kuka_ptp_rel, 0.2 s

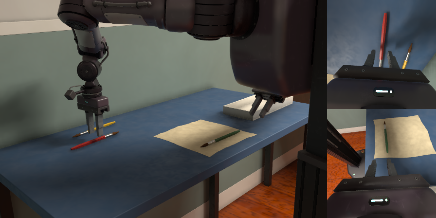R joints 103 69 -138 112 -32 36 -150, 348 -170 61, -20 74 -64, 97 26 1, 30. L joints 98 47 -124 76 -64 12 51, 542 359 39, 0 0 -100, 93 36 0, 36. Torso joints 719. Base. Camera -559 659 434, 86 -43 -28, -46 -89 -3

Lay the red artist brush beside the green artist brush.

L: PTP_REL {A1 -2.31, A2 -0.76, A3 0.06, A4 -1.31, A5 1.80, A6 -0.49, A7 -0.03}
